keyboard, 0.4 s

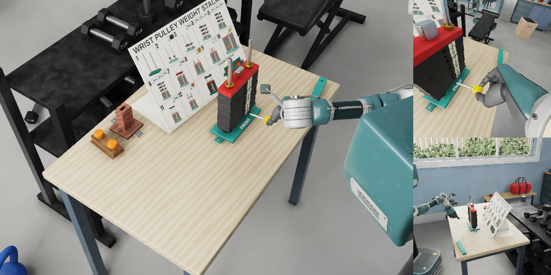R 196 1004 969, -39 89 23, 51 0 86, 5, tips 16 32 124, 16 59 125, 6 45 63, -10 43 56, -22 42 51. Base. Camera 1108, 0 75 67, 100 0 0

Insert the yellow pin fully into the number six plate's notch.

> a13 f1 w30 e5 x5
